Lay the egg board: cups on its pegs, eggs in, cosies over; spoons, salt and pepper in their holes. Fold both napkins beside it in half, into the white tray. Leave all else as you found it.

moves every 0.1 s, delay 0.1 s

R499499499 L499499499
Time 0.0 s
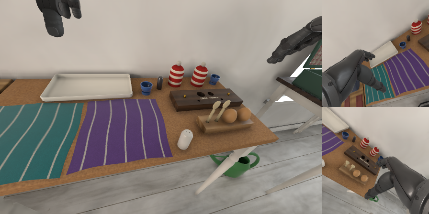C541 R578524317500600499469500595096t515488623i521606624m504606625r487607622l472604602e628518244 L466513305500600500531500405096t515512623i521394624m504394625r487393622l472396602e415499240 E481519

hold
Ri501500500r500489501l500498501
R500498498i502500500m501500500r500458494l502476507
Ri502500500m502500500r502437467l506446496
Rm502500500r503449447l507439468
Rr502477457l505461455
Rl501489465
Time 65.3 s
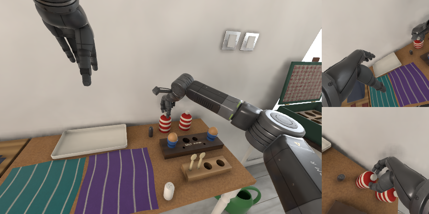C531 R513591391500600500470500595033t515521625i524570626m506568626r490541566l479539559e579553315 L459524327500600500533500405096t515512623i521394624m504394625r487393622l472396602e414510256 E481519

Rt500505500i500494500m500494500
Rt499505500i500494500m500494500
Rt499505500i500494500m500494500
Rt500505500i500494500m500494500
Rt500501500i500494500m500499500
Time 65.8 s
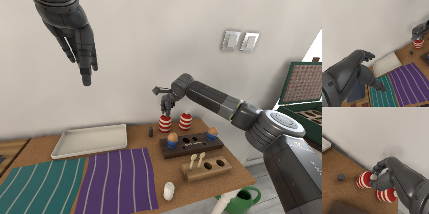C531 R513591391500600500470500595018t515527625i524560626m506560626r490541566l479539559e579553315 L459524327500600500533500405096t515512623i521394624m504394625r487393622l472396602e414510256 E481519

Ri500494500
Rt500507498i499498499m500496498
Rt501512497i499498498m500494497r500500498l500500498
Rt501512497i499498498r500500497
Ri499496499l501500497
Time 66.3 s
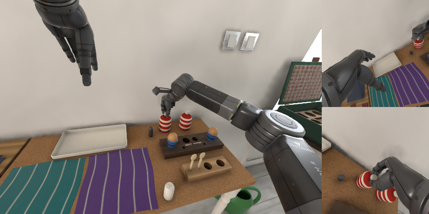C531 R513592391500600500470500595016t515528624i524559625m507559625r490541564l479539558e579553315 L459524327500600500533500405096t515512623i521394624m504394625r487393622l472396602e414510256 E481519

Rr500500497
Ri499495499r500500497l501501498
Rm499494498l500500498
Rr500500497l500500498
Rt501511497l500500498
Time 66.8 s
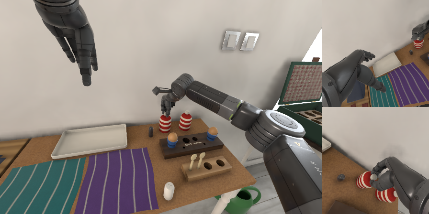C531 R513592391500600500470500595016t515528624i524559626m506559626r490540560l479539555e579553315 L459524327500600500533500405096t515512623i521394624m504394625r487393622l472396602e414510256 E481519

Ri499495498r500501497l500501498
Rl500501498
Rl500501498
Rr499501498
Rl500501499
Rr500501499
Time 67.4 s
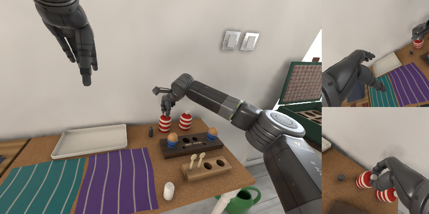C531 R513592391500600500470500595015t515528624i524559625m506559626r490542556l478542551e579553315 L459524327500600500533500405096t515512623i521394624m504394625r487393622l472396602e414510256 E481519

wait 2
R500494498
R500490498
R500483498
R499479498
R499473497
